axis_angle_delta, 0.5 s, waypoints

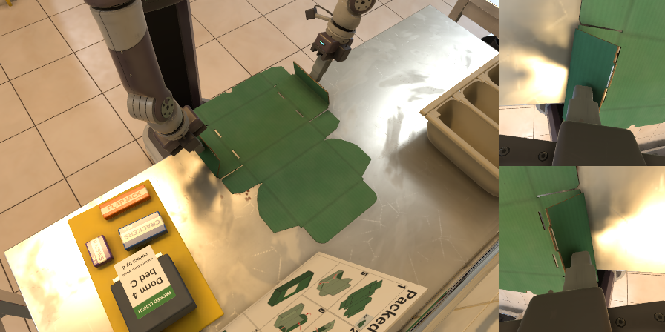R 431 -189 67, 0 33 -94, 2 -94 -33, 0. L 427 190 68, 1 -33 -94, 1 -94 33, 0. Base. Camera 839 -371 776, -36 31 -88, 60 80 4

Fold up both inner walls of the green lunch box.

right position: -0.1 4.6 -2.7; rotation: -1.00 0.01 -0.01 9.6
left position: 0.0 -4.6 -2.7; rotation: 1.00 0.04 -0.01 9.6; gripper: 0.0
